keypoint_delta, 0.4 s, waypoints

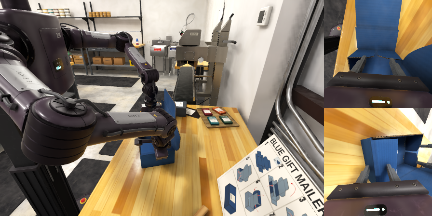R -21 515 553, -10 85 51, -18 -52 84, 50. L -63 506 778, 0 100 0, 98 0 18, 69. Base. Camera 596, 0 46 89, 100 0 0

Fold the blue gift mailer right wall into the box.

R493497533513510436509538458 L499505501503501501494499500 B500500500
